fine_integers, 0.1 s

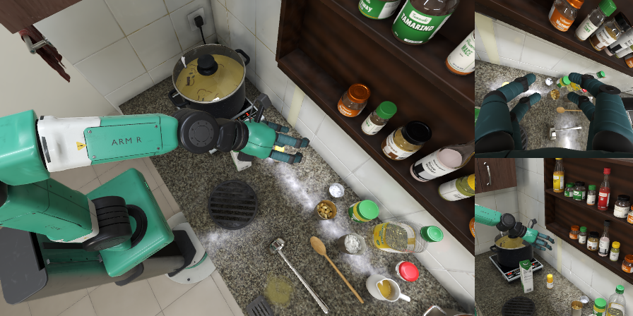R 566 -129 391, 74 -28 -61, 6 -87 48, 51, tips 18 -36 146, 18 31 146, -18 31 146, -18 -31 146. Camera 361 -277 897, 15 34 -93, 84 -54 -7
56632,-12869,39138,24610,3584,10721,5061,1842,-3567,14607,1842,3094,14558,-1842,3094,14559,-1842,-3090,14559

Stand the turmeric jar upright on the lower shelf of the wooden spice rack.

59094,-12385,34877,24555,5358,11998,6130,1842,-3867,14707,1842,3824,14674,-1842,3824,14674,-1842,-3821,14675
